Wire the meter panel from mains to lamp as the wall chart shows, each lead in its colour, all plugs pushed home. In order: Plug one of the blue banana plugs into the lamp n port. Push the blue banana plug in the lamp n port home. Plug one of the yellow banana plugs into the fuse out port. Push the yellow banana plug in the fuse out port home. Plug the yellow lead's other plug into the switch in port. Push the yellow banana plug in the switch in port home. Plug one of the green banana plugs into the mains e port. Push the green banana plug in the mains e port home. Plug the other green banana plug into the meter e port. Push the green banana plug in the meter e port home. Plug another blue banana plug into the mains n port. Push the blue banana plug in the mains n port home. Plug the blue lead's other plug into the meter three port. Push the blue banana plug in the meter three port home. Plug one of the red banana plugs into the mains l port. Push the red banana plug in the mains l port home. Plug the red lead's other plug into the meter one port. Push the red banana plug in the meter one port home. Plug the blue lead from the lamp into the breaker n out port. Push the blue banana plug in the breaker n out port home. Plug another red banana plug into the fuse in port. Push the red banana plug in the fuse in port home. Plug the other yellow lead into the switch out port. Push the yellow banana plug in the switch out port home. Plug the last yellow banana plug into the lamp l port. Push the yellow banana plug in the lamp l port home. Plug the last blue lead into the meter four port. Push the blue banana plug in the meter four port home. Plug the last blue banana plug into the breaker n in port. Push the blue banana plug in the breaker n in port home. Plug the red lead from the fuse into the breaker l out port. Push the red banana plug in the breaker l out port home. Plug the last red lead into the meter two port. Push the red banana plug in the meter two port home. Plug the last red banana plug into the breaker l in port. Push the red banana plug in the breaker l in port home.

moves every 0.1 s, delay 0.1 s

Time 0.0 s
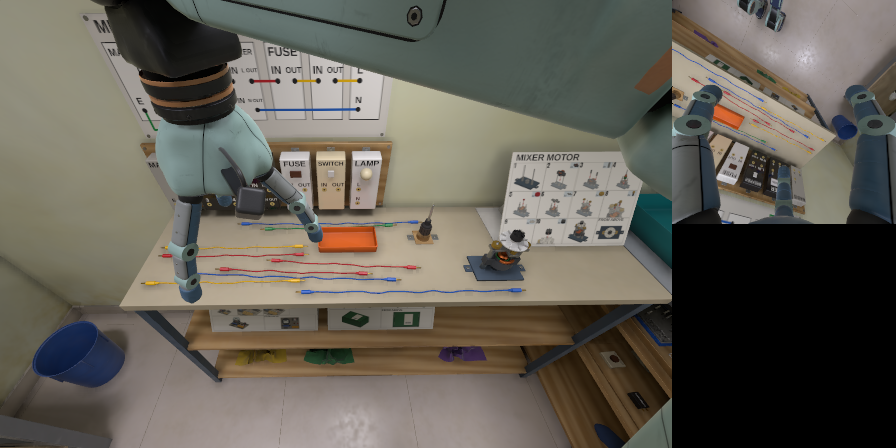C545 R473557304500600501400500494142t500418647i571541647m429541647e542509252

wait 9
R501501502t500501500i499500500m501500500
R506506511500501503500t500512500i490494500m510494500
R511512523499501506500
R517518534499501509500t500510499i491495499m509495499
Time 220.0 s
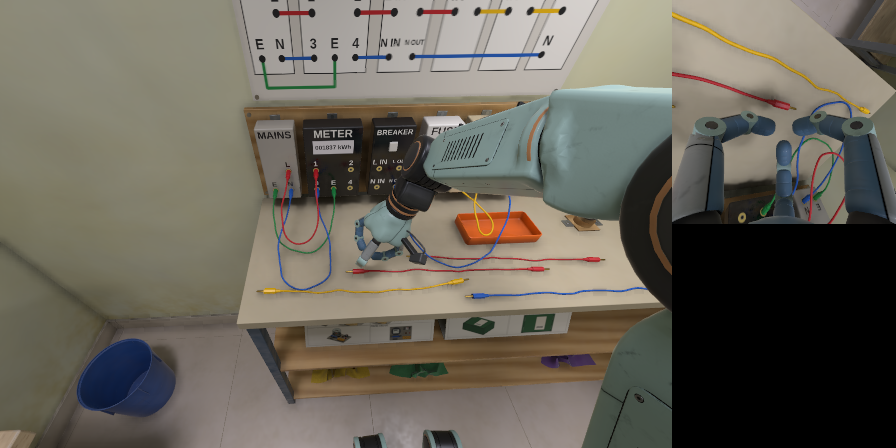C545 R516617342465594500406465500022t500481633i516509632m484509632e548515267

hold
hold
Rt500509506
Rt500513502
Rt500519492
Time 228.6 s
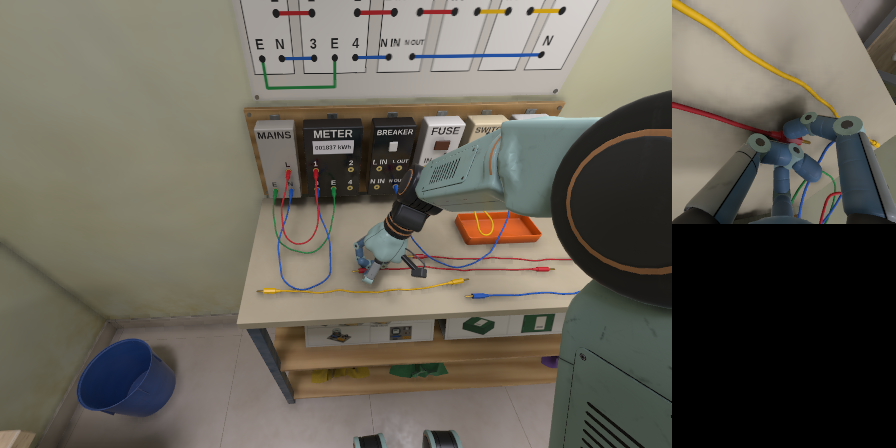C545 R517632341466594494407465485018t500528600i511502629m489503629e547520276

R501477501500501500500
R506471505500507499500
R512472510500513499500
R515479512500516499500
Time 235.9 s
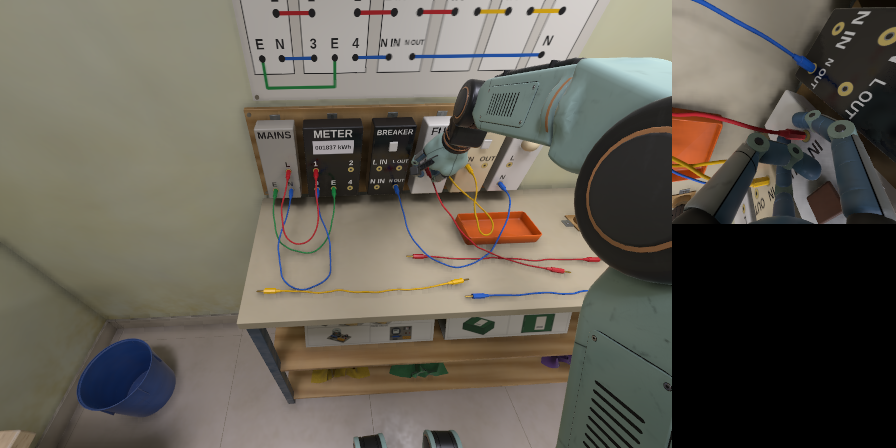C545 R559599391497588547495453588028t500528602i517510647m483509646e554522279

R500497492504500500500
R500499496
hold
hold
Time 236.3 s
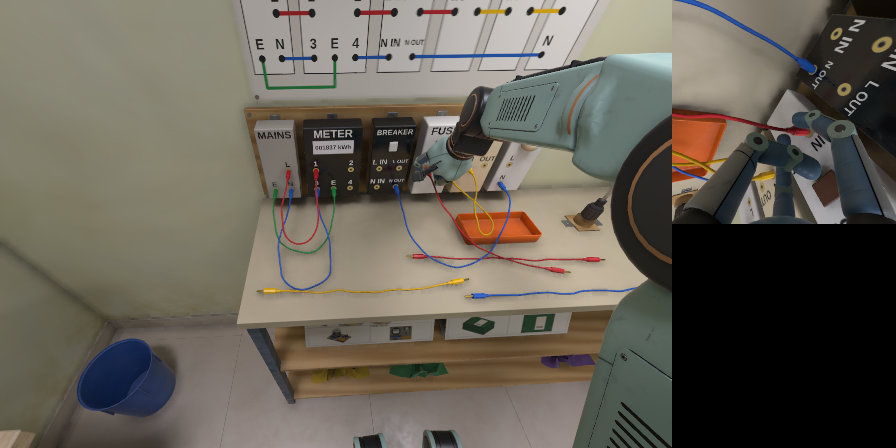C545 R559598388497586552495448585028t500528602i517510647m483509646e553518273

R500500500
Ri492495500m508496501
Ri484491491m516491491
Ri484491491m516491491
Ri484491489m516491489
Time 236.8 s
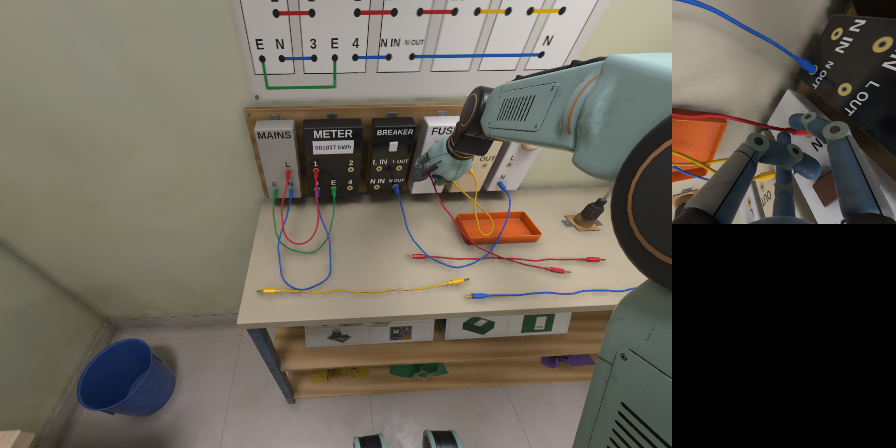C545 R559598388497586551495448586018t500528602i510506645m490506645e553518273

Ri484493489m516493489
Rm517495489
Rt500500499i484496490m516497490
Rt500500497
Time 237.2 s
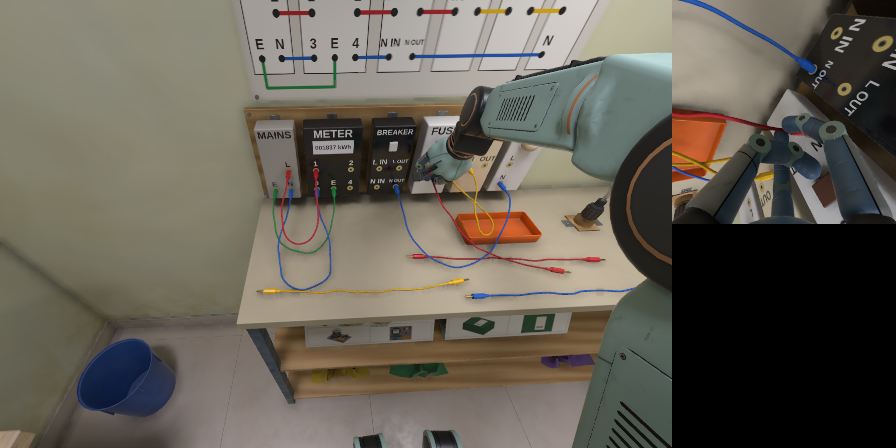C545 R559598388497586552495448585014t500528602i508501642m491501642e553518273

Rt500500498
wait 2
R500500503
R499500508
R499499513
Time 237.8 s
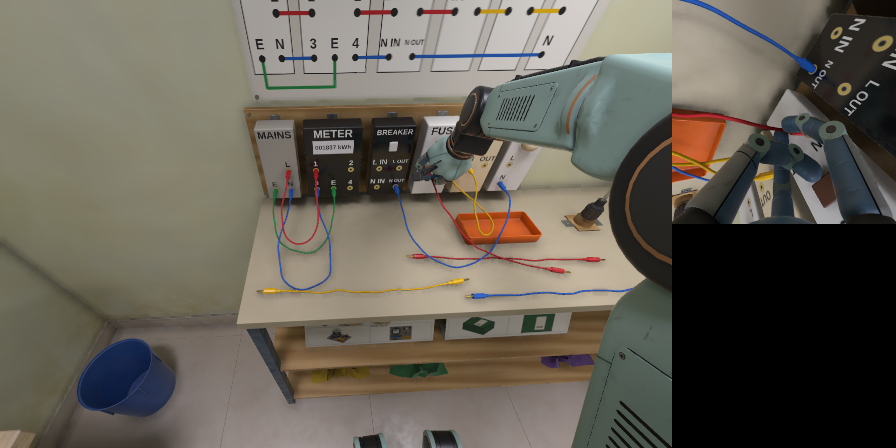C545 R559598389497586551495449586014t500528600i508499642m491500642e553519275

R499499516
R499500517
R499500516
R499501512
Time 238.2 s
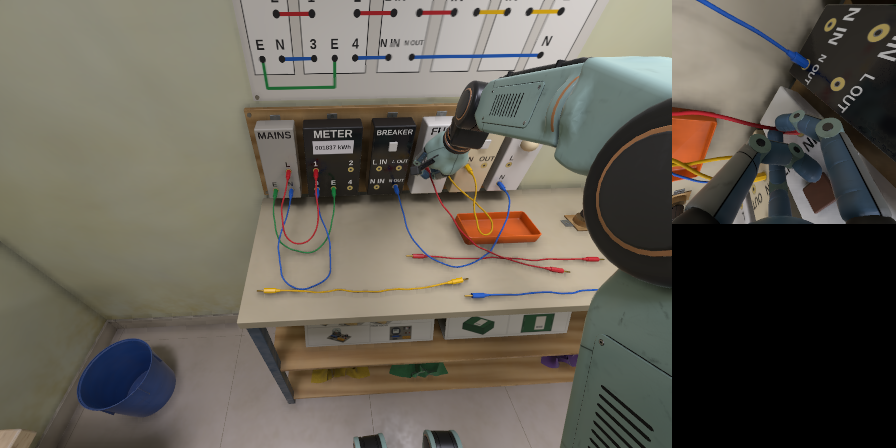C545 R559598394497586551495449586018t500528600i508492639m491492638e554522279

hold
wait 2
Rt500500501
R499501505t500500502
R499501500
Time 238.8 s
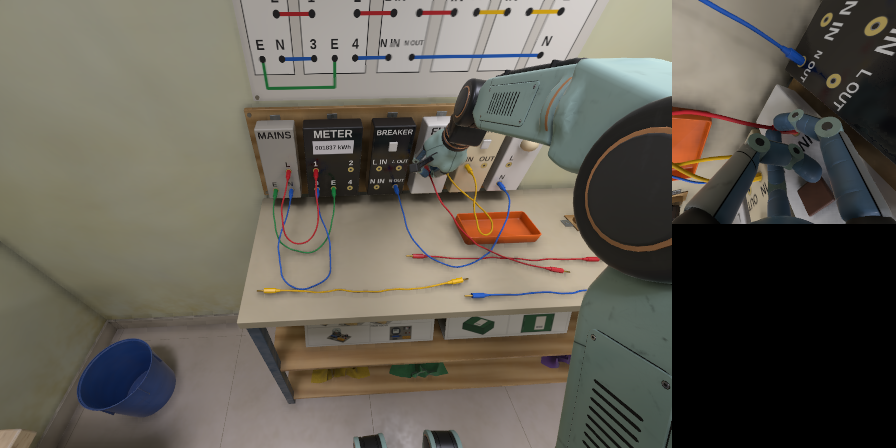C545 R559597395497586551495449586019t500528600i508491638m491491638e554522280

R499501496
hold
R500501500
hold
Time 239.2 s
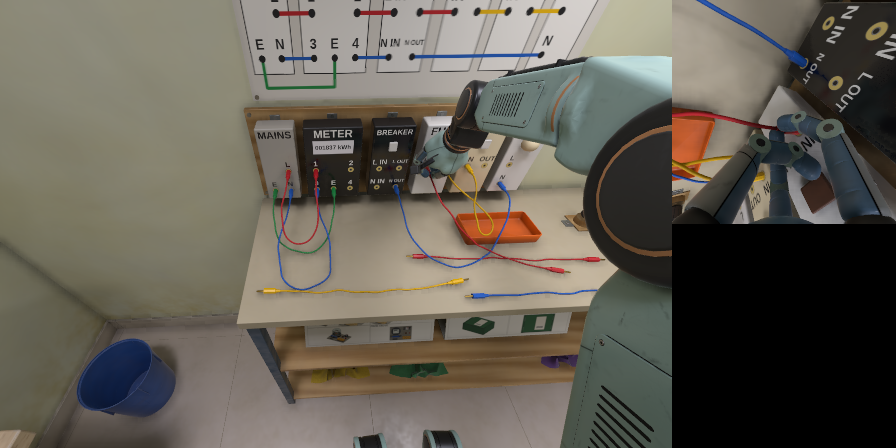C545 R559597393497586551495449586015t500528602i508496640m491496640e554521277

hold
Rt500500499i508505502m493505502
Ri508504499m492504499
R499501502i508504499m492504499
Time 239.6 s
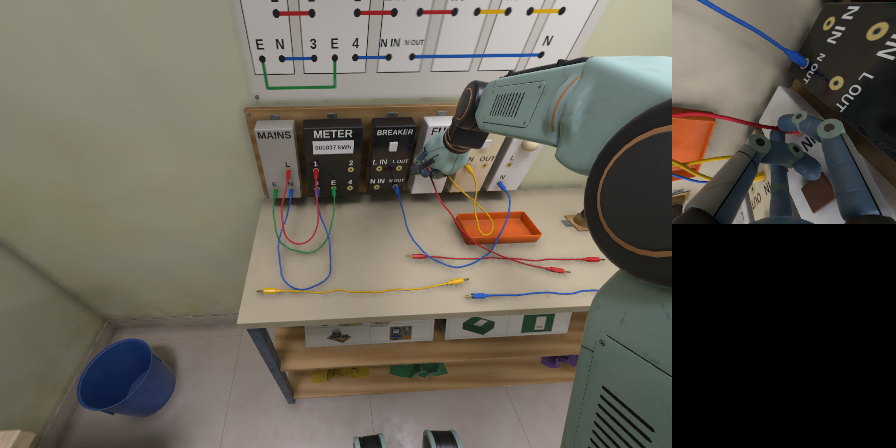C545 R559598393497586551495449586017t500528601i511497641m489497640e554521277

Rt500500501i509505500m492505499
Ri506507504m494507504
Ri501507505m500506505
Ri497505503m504504503
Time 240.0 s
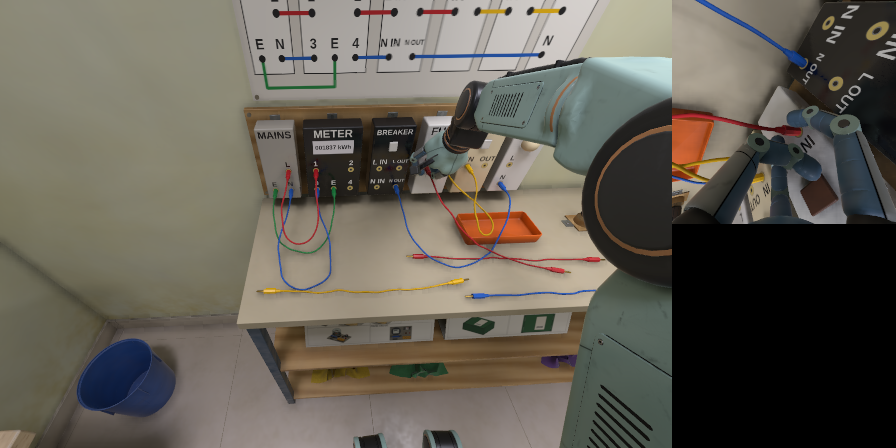C545 R559598393497586551495449586029t500528602i519503641m481503640e554521278

Rt500500498i497503503m503503503
Rm501503503
Ri499501502
hold
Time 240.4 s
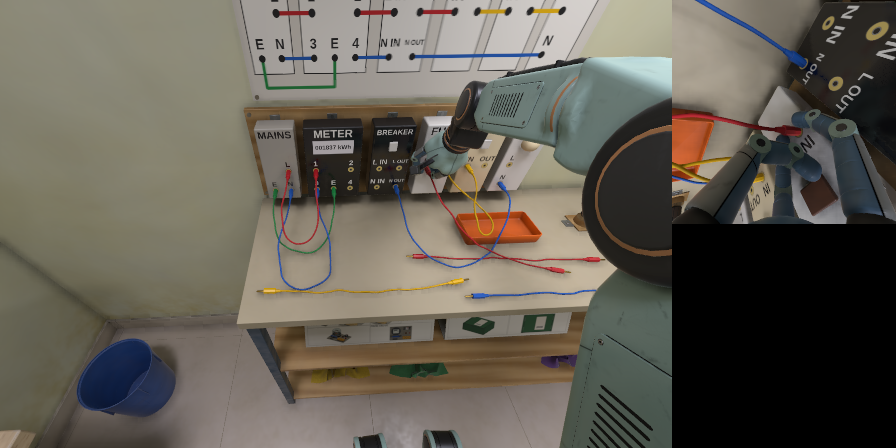C545 R559598393497586551495448586029t500528600i517509646m483509646e554521278

hold
R501494492t500489513i497499491m503498491
R501487483t500463529i502501488m499501488
R501480474500504500500t500459528i502502490m498501490
R502477467499509500500t500470517i502502494m498501494
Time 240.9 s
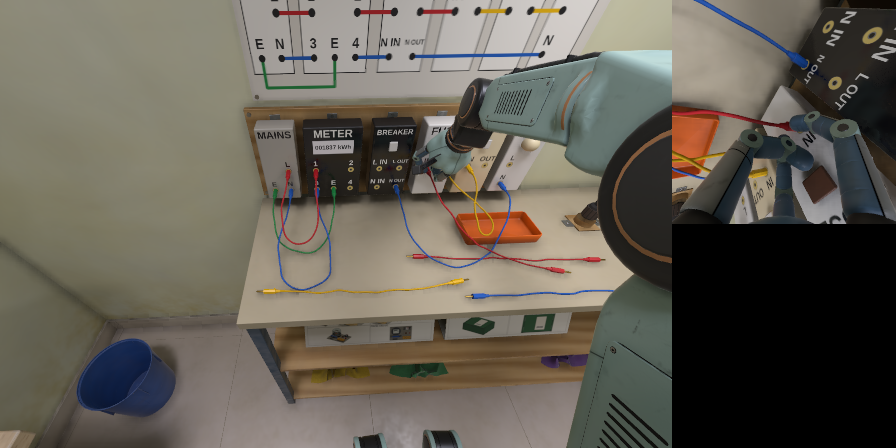C545 R559595390497586552495448585016t500515615i514508639m486508639e553519274

R502479465498513500500t500483506
R501481465497517500500i500500498
R501482465497519500500
R502484466497519500500
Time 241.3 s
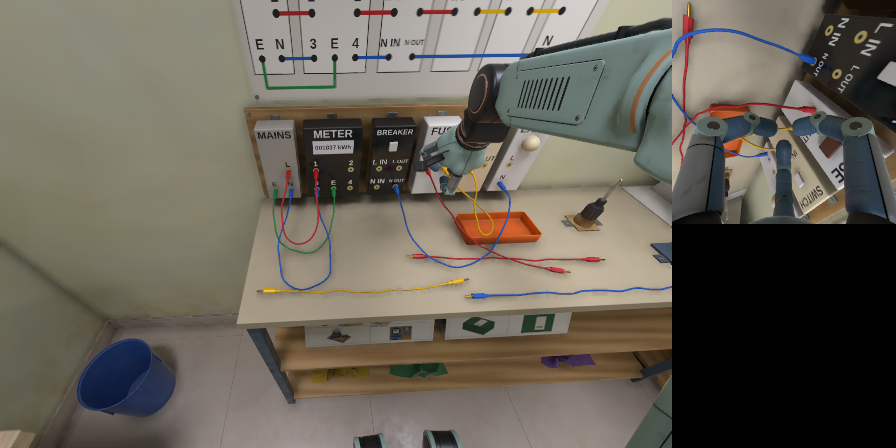C545 R560585373508587549515450585021t500482632i516510633m484509633e551510255

R503486466497519500500
R504487465497519501500
R505490464497519501500
R506493464497519501500
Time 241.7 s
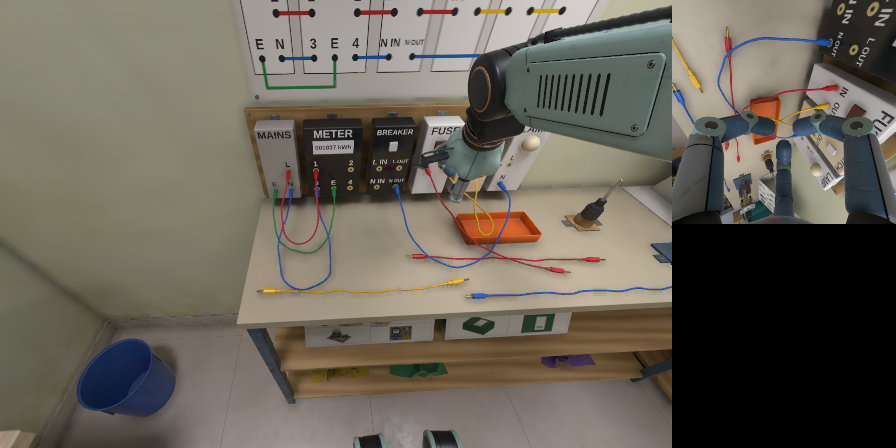C545 R562579357520588542539453579022t500481632i516510632m484509633e551507244

R507498464497519501500
R507502466497519501500
R506508471497519501500
R505514477497519501500
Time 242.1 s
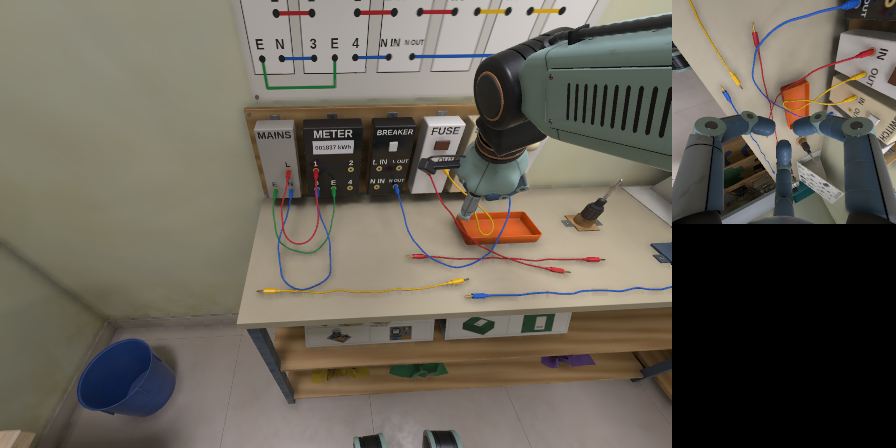C545 R564578343528590534558456568022t500481632i516510632m484509633e551506236

R504521484498518502500
R503527489498518502500
R502532493498519502500
R500535498499519502500
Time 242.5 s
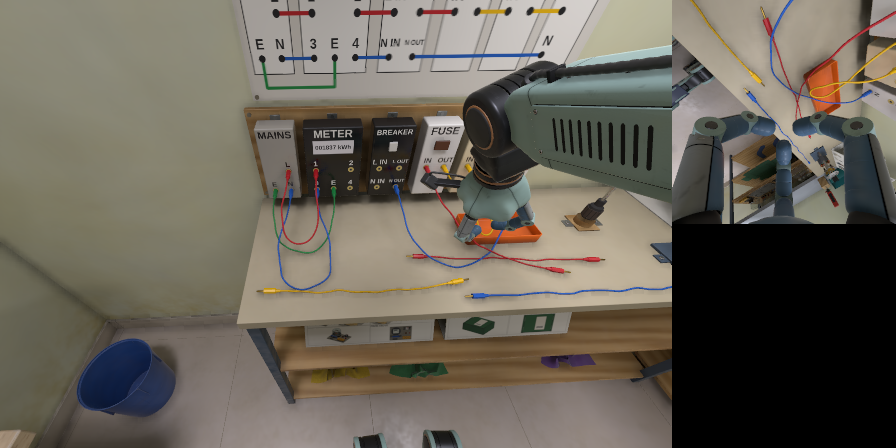C545 R566587335533592522577460550022t500481632i516510632m484509633e552506237

R499537500499518502500
R499538501499518502500
R500538501499518502500
R500537500499517502500
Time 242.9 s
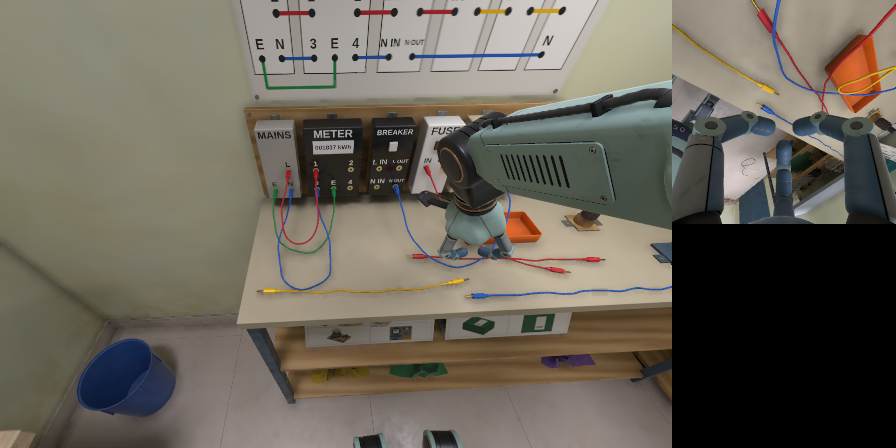C545 R566603334535593511589463527022t500481632i516510632m484509633e551508249

R500530500500514502500
R500520500500510501500
R500510500
hold
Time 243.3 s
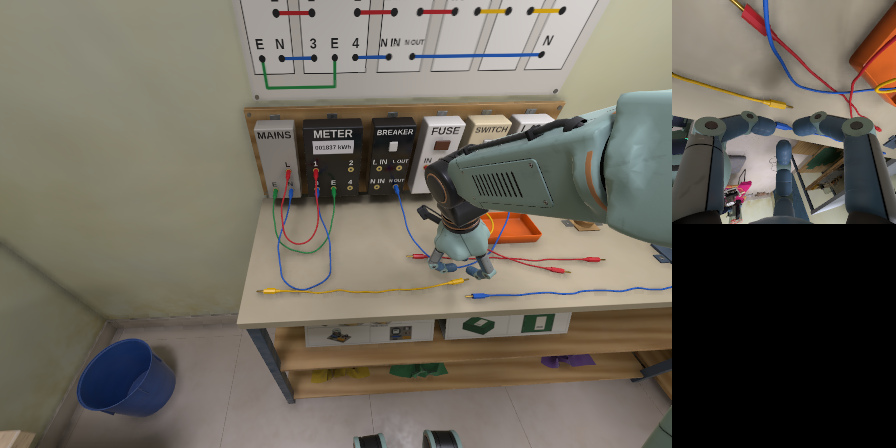C545 R566617334535594502594465506022t500481632i516510632m484509633e550512259

hold
hold
Rt500509507
Rt500513503
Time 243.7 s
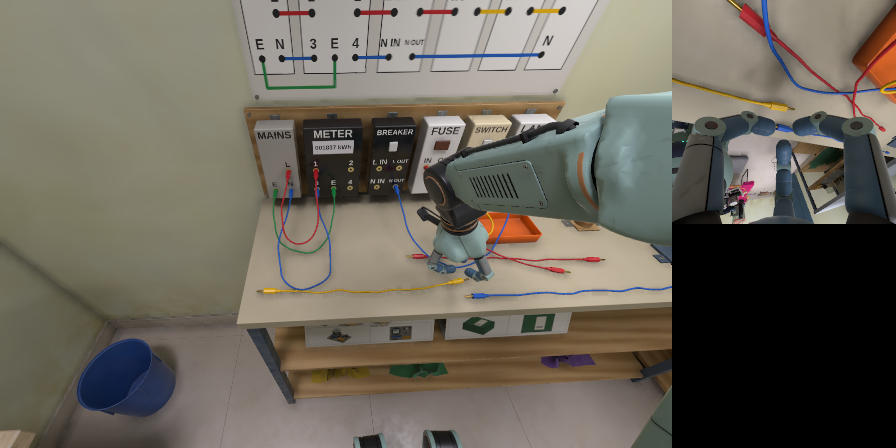C545 R566617334535594502594465507020t500483635i516510632m484509633e550512259

Rt500519492
Rt500522487
Rt500520485
Rt500518483
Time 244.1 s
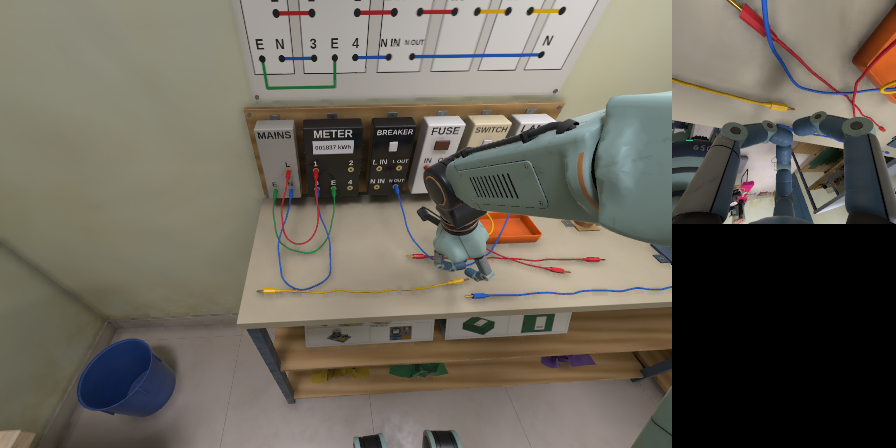C545 R566617334535594502594465507013t500506627i516510632m484509633e550512259

Rt500516482
Rt500514482
hold
hold
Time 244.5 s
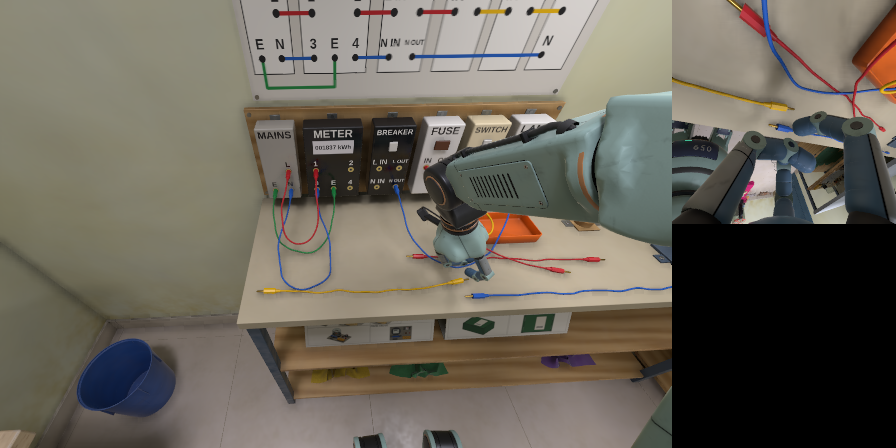C545 R566617334535594502594465507026t500526605i516510632m484509633e550512259

R499507500500497500500
R499516499500493500500
R499523499500491500500t500500501
R498526499500490500500
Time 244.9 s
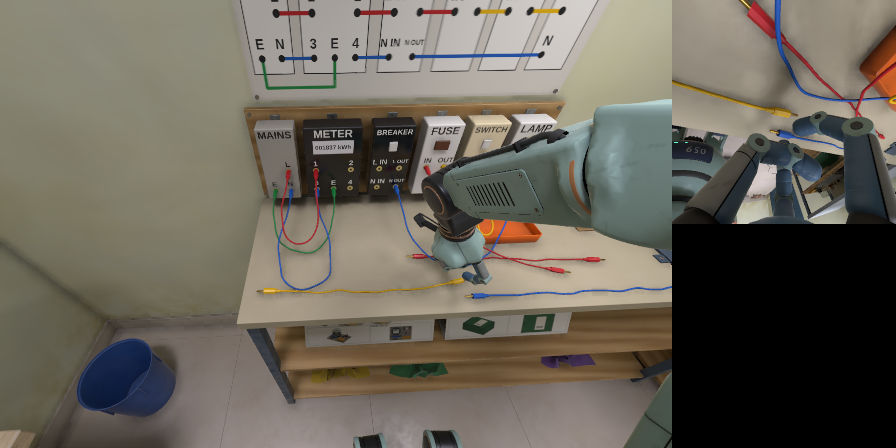C545 R566624334534594505593465515028t500528601i516510632m484509633e550513261

R498522500
R499517500501498500500
R500511500
R500506500t500500498
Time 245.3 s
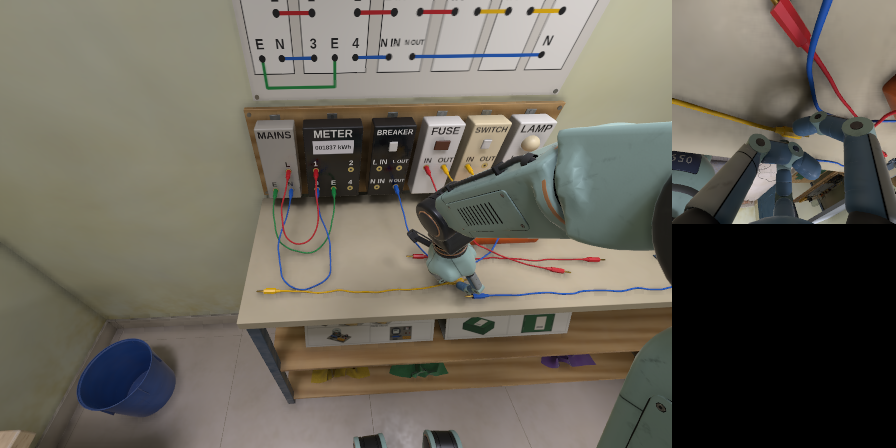C545 R566631334534594507592465520028t500528602i516510632m484509633e549514265

hold
hold
hold
Ri493495502m508496502
Rt500500501i488493493m512493492
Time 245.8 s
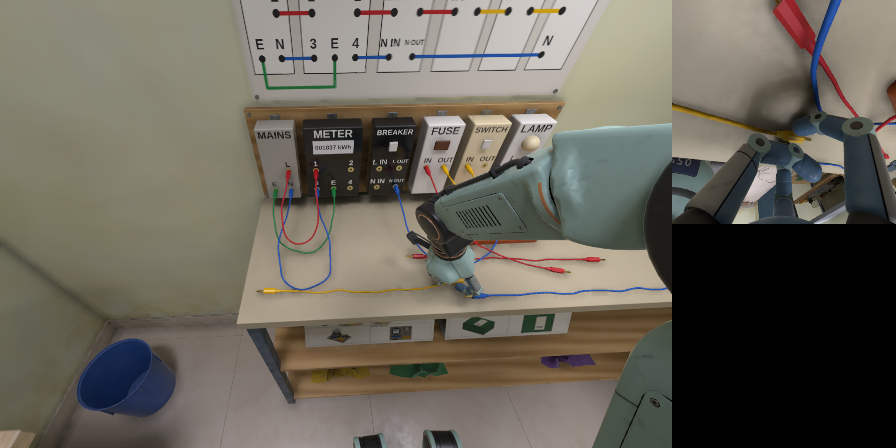C545 R566632334534594508592465520027t500528600i516510633m484509633e549514265

Rt500500502i487492490m513493490
Ri487493489m513493489
Ri486496489m514496489
Ri485499489m515499489
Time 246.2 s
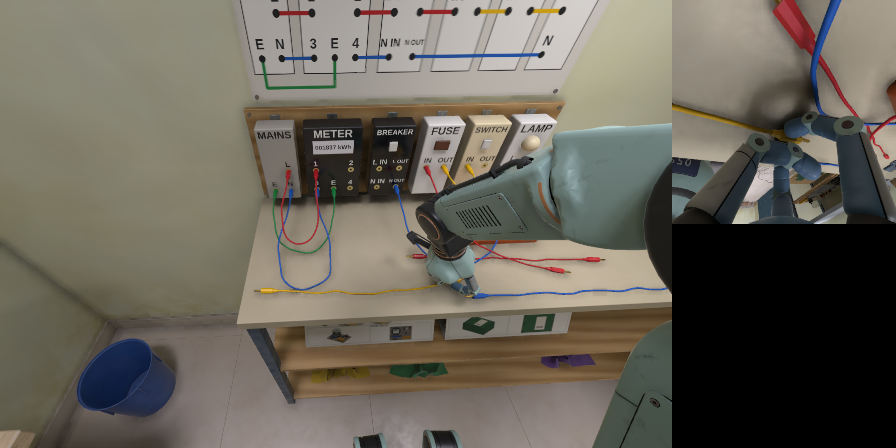C545 R566632334534594508592465520018t500528602i512502630m489502630e549514265

Rt500500498i485501489m515501489
hold
hold
hold
R500489500
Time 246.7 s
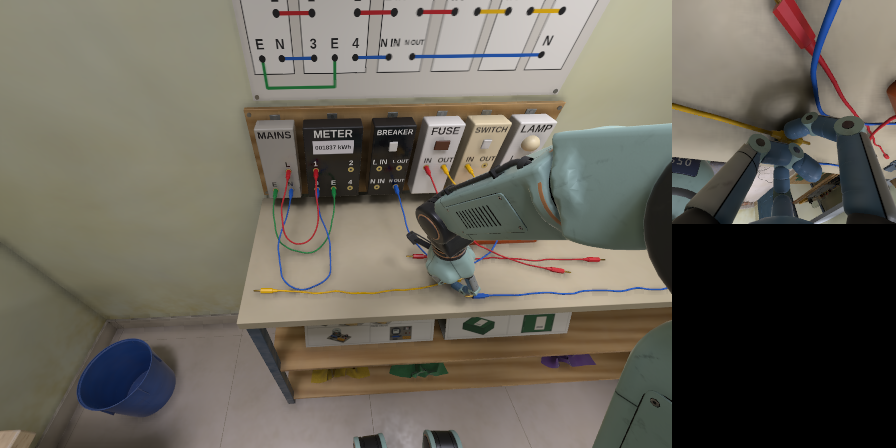C545 R566632334534594508592465520018t500528600i511503629m489502629e549514265

R501478501500499501500
R505471506500494501500
R510470513499489500500
R514477518499485501500
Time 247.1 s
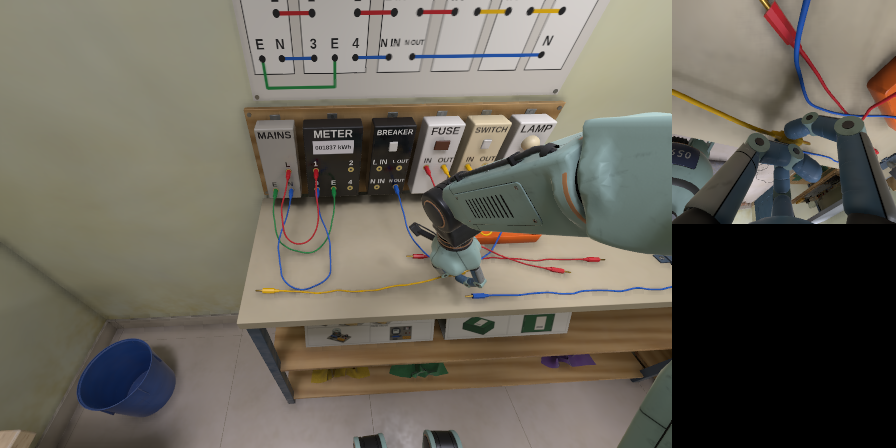C545 R566624335533594509591466523018t500528600i511503629m489503629e550512260

R516486519500483501500
R517489519500482501500
R517490519500482501500
R518490519500482500500
